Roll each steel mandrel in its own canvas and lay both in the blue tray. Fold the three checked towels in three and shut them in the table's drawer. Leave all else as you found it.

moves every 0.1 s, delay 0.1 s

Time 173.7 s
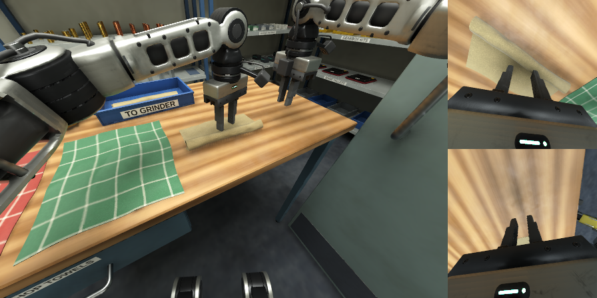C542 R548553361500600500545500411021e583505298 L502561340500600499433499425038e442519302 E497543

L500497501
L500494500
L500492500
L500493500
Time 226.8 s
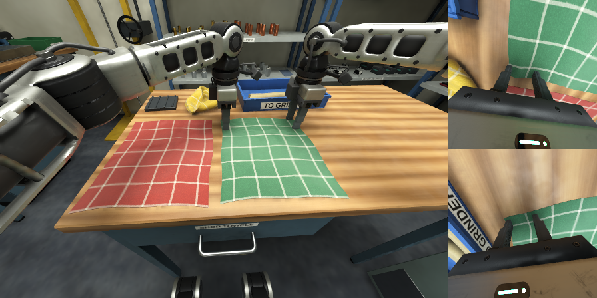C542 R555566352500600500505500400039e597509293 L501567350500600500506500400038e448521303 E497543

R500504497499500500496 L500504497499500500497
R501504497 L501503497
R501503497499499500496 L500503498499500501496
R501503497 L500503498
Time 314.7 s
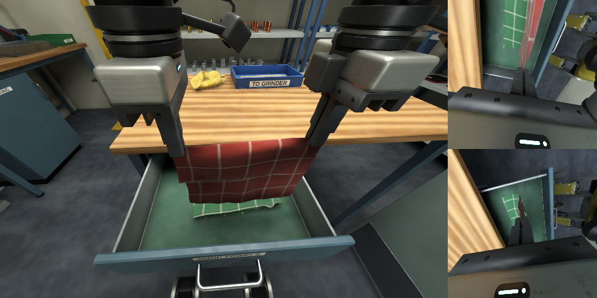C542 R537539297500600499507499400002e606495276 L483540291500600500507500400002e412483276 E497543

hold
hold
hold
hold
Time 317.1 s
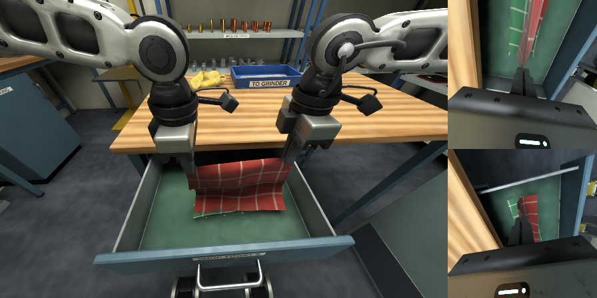C542 R537564308500600499507499400002e605503283 L482564302500600499507499400002e414492284 E497543

R499513512 L499513513
R499513512 L499513512
R499513513 L499512512
R499512514 L499512514
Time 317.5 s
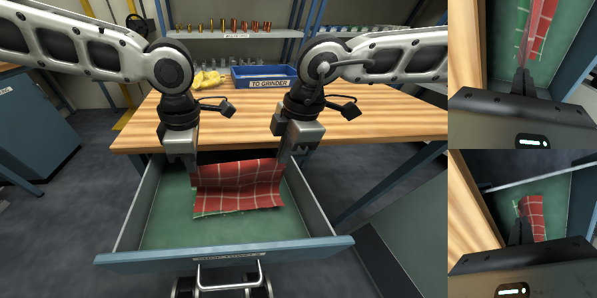C542 R536569314500600499507499400002e603506286 L482569307500600499507499400002e415496287 E497543

R499512514 L499512515
R499512515 L499512515
R499512514 L499511514
R499509512 L499509511
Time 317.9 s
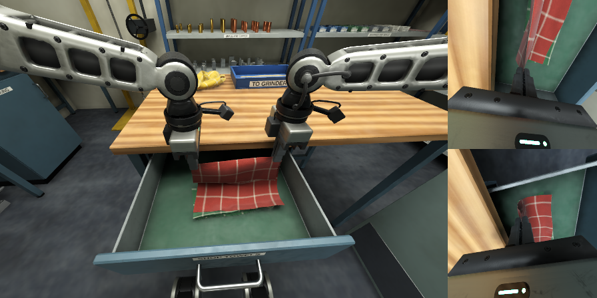C542 R536575321500600499507499400002e600509290 L481575314500600499507499400002e416500290 E497543

R500506508 L500506508
hold
R500500501
hold
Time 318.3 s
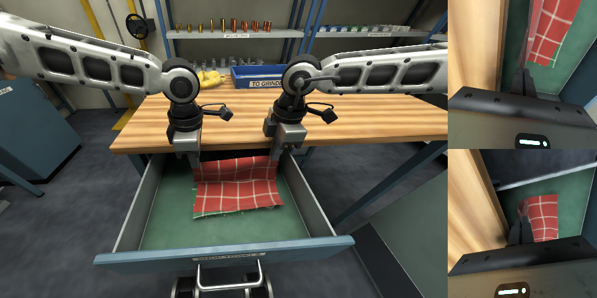C542 R536577323500600499507499400002e599510291 L481577316500600500507500400002e417502291 E497543

R500500500
hold
Le501497499
R500501497 L500502498
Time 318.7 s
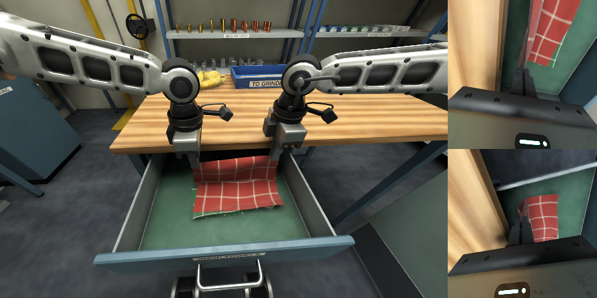C542 R536577323500600499507499400002e599510291 L481577316500600500507500400002e417501291 E497543

R500503493501500500500 L500504495501500500500
R501504490 L500506492
R501505488501500500500 L500506491501500500500
R501507488502500500500 L501507490502500500500
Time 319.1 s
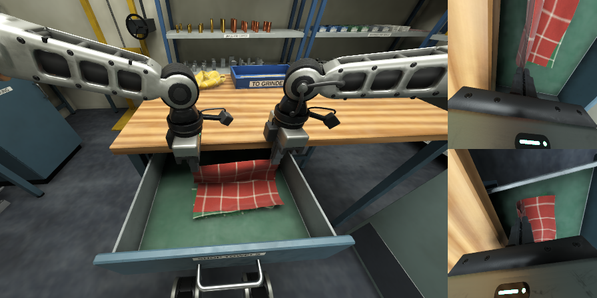C542 R536578320499600501507501400002e601511290 L481578314500600501507501400002e417501291 E497543

R501508489503500500500 L501508491503500500500
R501509490503500500500 L501509491503500500500
R500510490504500500500 L501510491504500500500
R500510490504500500500 L500511491505500501500
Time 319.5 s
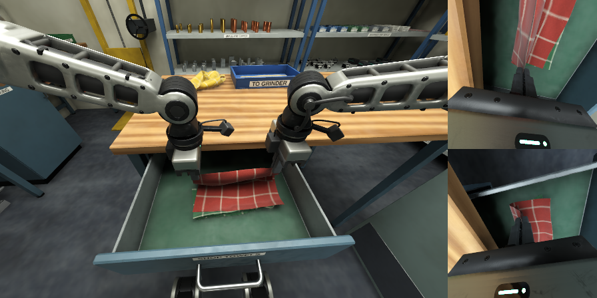C542 R536582315500600505507505400002e603512289 L481582310500600505507505400002e417501291 E497543

R501510490504500500500e504500497 L500510491505500501500e505495500
R501510490504500501500e504500497 L500510491504500500500e505496499
R501509490505500501500 L501510491504500500500
R501509490505500500500 L501510491505500500500
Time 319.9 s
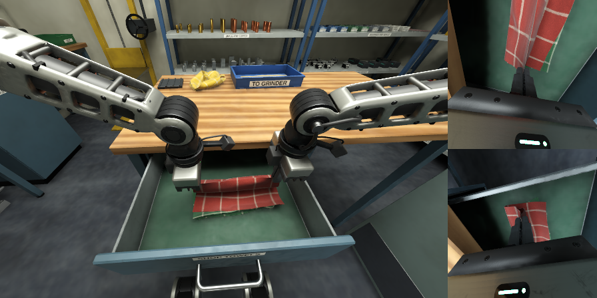C542 R536586311499599511507511401002e604512288 L482587306499599512507512401002e418499291 E497543

R501509490505500500500 L501509491505500500500
R501510491505500500500 L500509492505500500500
R501509491505500500500 L500509492505500501500
R500509491505500501500 L501509491505501501500
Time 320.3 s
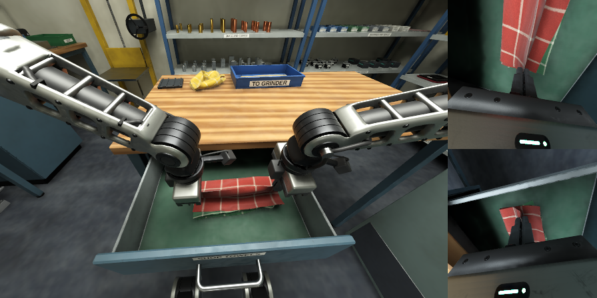C542 R537590306499598520507520402002e606514287 L482591302498598520507520402002e422499292 E497543

R500509491505500501500 L501510491505500500500
R501509491505500500500 L500510492505500500500
R501508491505500500500 L500510493505500500500
R500507494505500500500 L500507494505500500500
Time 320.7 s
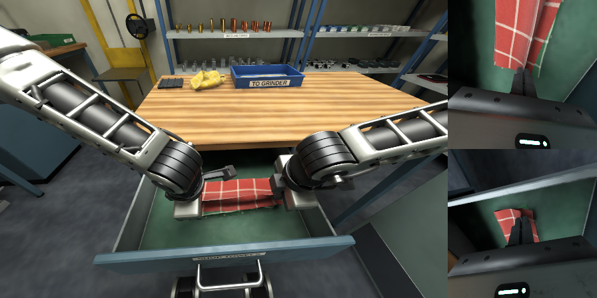C542 R537594303498596526507526404002e606516287 L482595299498596526506527404002e425500293 E497543

R500505497 L500505496
R500502499501500500500 L500502497e507498500
L500501499501500501500e504497501
R500500500 Le502500501
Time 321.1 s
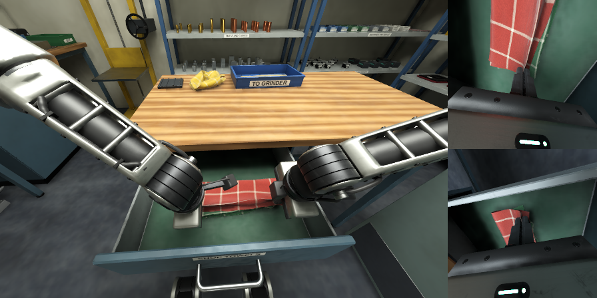C542 R537595301498595530507530405002e606518288 L482597297498595530506530405002e427501295 E497543

hold
hold
hold
R500500500
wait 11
R500500499499500500510 L501500500499500499510
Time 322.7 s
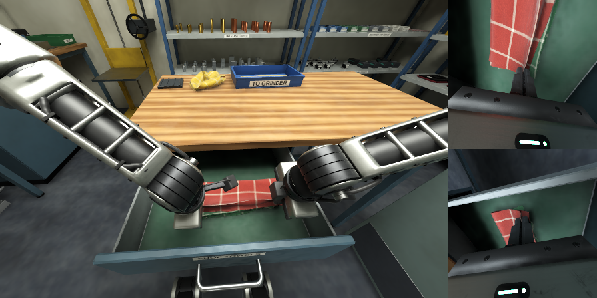C542 R537595301498596530507530405002e606518288 L482597297497595531506531405002e428501295 E497543

R500500498498500500516 L501500500497500499516
R501500498496501500500 L501499499495500499500
R501500498494501500500 L501499498495500499500
R500499497493500499500 L501499497495500499500
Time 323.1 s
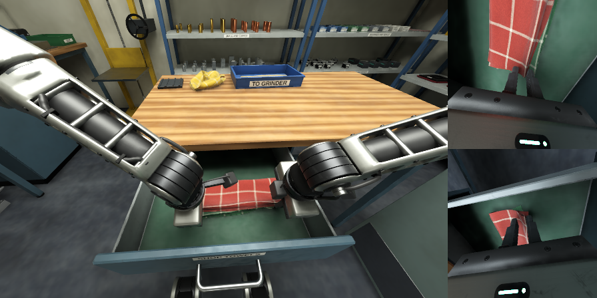C542 R537596300498597524506524403018e606518288 L483596296499597525507525403018e426501294 E497543

R500499495493500499500 L501499495494500500500
R500498493493500500500 L501499493493501500500
R500498491493500500500e500495499 L501498491493501500500
R500497491493500500500 L500497492494500499500
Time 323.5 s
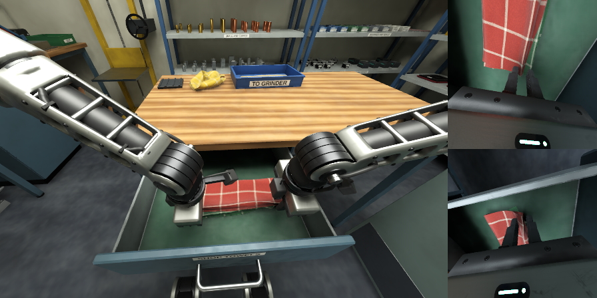C542 R537595298499599515506515401018e606517287 L483596294499599517506517402018e424501294 E497543

R500496493493500499503 L500496494494500499503
R501490496495500499500 L500491496494500500500
R500485498496500500503 L500485498495500500503e494492494
R500479498496500500500 L500479499495500500500e492489492
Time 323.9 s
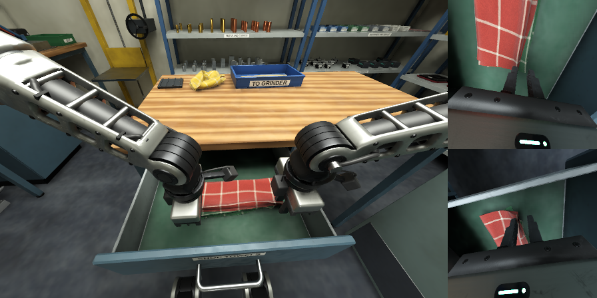C542 R537592295500600506506506400024e606515287 L483593292500600508506508400024e422501293 E497543

R500475499497500500500 L500475499496500500500
R500472501498500500500 L498472501497500500500
R501470503499500500504 L496469503498500500504
R502467505499500499500 L492466506498500500500
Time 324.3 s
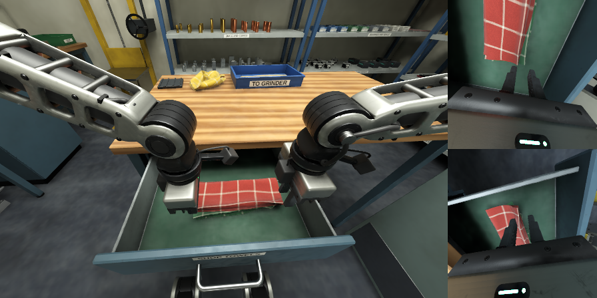C542 R537580295499600502506502400028e607510284 L482582292500600503506502400028e418497289 E497543

R502465507e501485492 L490463508
R501466509499500500500e500484492 L488463509499500500500
R501468511 L487466510
R502472512 L486472512499499500500
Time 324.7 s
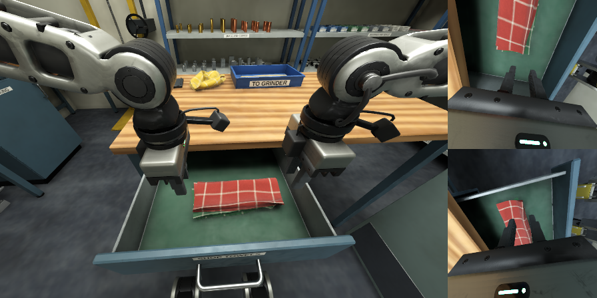C542 R538566299500600501506501400028e608505281 L478566295501600501506501400028e410493283 E497543

R502477512 L486477513499499500503e489496489
R503484514 L486483514
R503488517 L486487516
R503490519 L485490518
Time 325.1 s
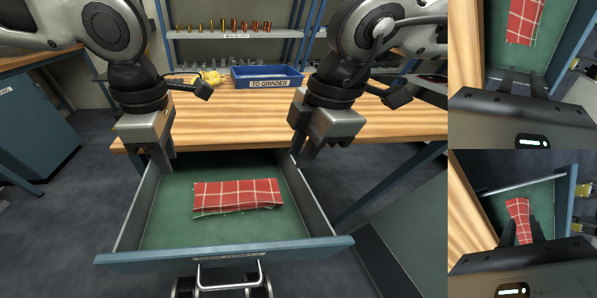C542 R539557305500600501506501400028e607502280 L472557301501600500507500400031e404492278 E497543

R504491519 L485492517
R503494515 L488495514
R502497511 L492497511
R501498506 L495498506
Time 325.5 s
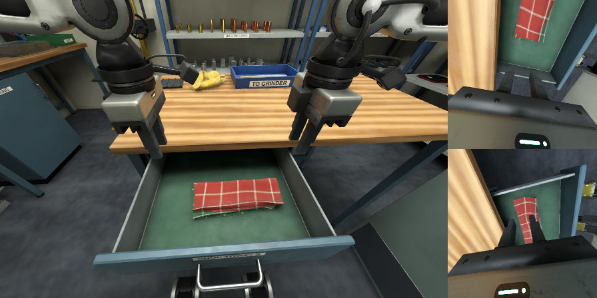C542 R540553312500600501506501400028e606502281 L466554308501600500507500400031e401493276 E497543

hold
hold
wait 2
B501500502
B502500506
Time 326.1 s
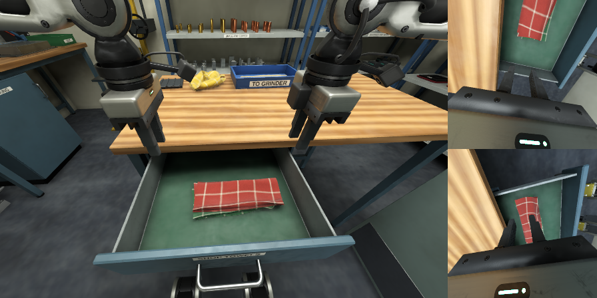C542 R541553312500600501506501400028e606502281 L465553309501600500507500400031e401494276 E497543

B504500510
B506500512
B508500514
B508500515
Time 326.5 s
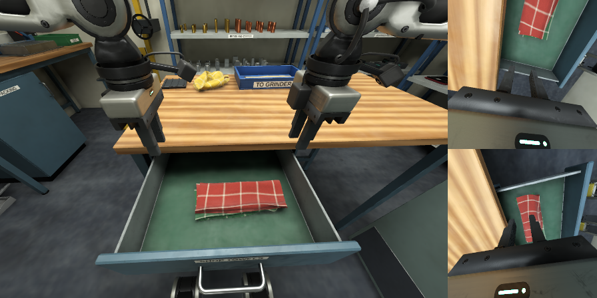C542 R541553312500600501506501400028e606502281 L465553309501600500507500400031e401494276 E497543

B507500515
B506500514
B505500511
B504500508
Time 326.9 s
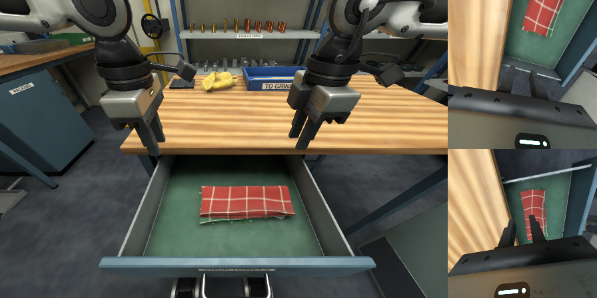C542 R541553312500600501506501400028e606502281 L465553308501600500507500400031e401494276 E497543

hold
hold
B500500500
B501500501
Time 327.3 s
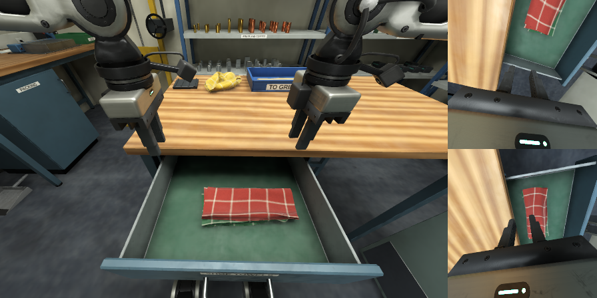C542 R541553312500600501506501400028e606502281 L465553308501600500507500400031e401494276 E497543

B501500502
B501500503
B502500503
B502500504
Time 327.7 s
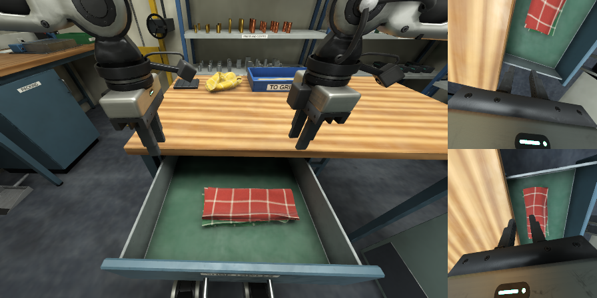C542 R541553312500600501506501400028e606502281 L465553309501600500507500400031e401494276 E497543

B502500504
B502500505
B503500505
B503500506
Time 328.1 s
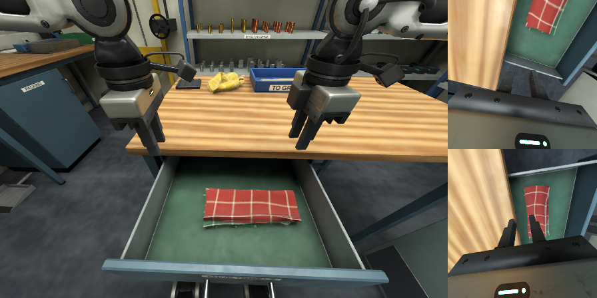C542 R541553312500600501506501400028e606502281 L465553309501600500507500400031e401494276 E497543

B503500506
B503500507
B504500507
B504500507
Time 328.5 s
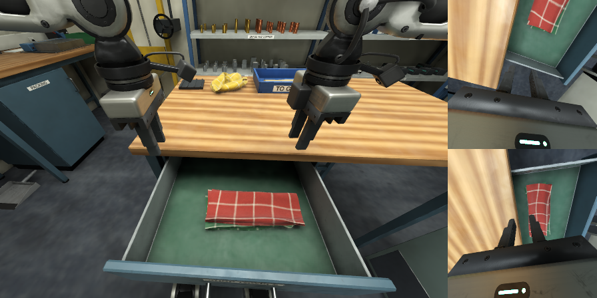C542 R541553312500600501506501400028e606502282 L465553308501600500507500400031e401494276 E497543

B504500508
B504500508
B504500508
B504500508
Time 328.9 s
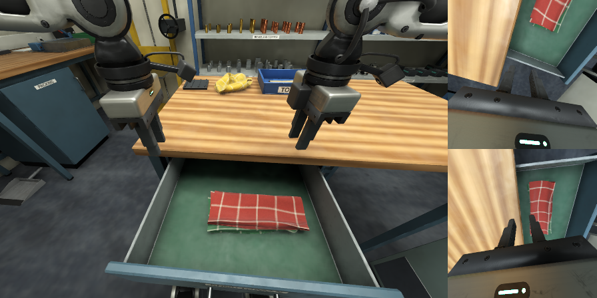C542 R541553313500600501506501400028e606502282 L465553309501600500507500400031e401494276 E497543

B504500509
B505501509
B505501509
B505500509
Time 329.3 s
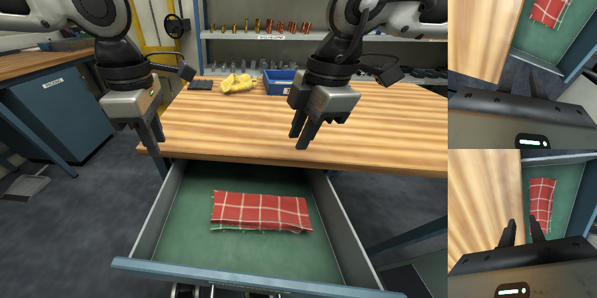C542 R541553313500600501506501400028e606502281 L465553309500600500507500400031e401494276 E497543

B504500509
B504500509
B504500509
B504500509
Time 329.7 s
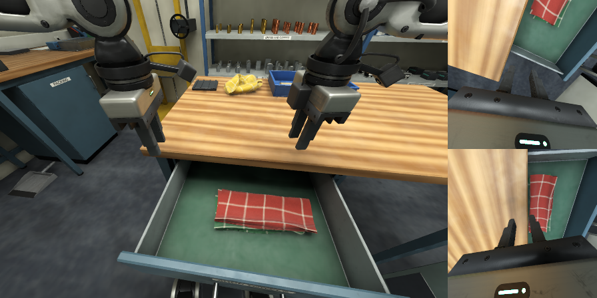C542 R541553313500600501506501400028e606502281 L465553309501600500507500400031e401494276 E497543

B504500509
B505500509
B505500508
B504500508
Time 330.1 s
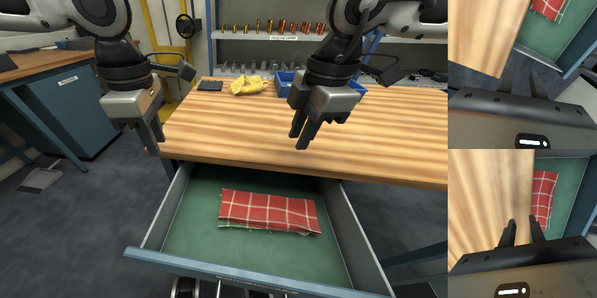C542 R541553313500600501506501400028e606502282 L465553309501600500507500400031e401494276 E497543

B503500508
B503500507
B504500507
B504500507
